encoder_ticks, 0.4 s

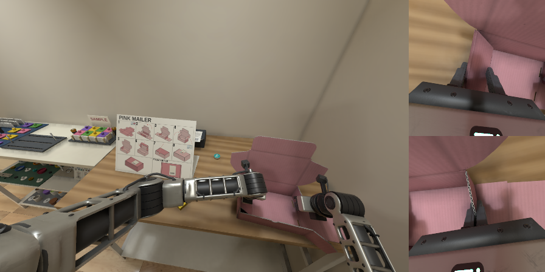R joints 10 16 -2 95 19 -76 -4, 500 -282 28, 47 6 -88, 13 -99 0, 2. L joints 50 1 -77 77 23 -81 73, 485 -61 55, 46 -2 -89, 0 -100 2, 44. Torso joints 483. Base. Camera 124 21 574, 80 20 -57, 24 -97 0
2164,2230,2029,3127,2261,1178,1999,2,2619,2064,1170,2928,2309,1126,2879,44,483,0,0,2048

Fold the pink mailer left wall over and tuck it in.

2171,2229,2023,3112,2261,1170,1996,0,2605,2080,1162,2910,2307,1148,2867,8,482,0,0,2048
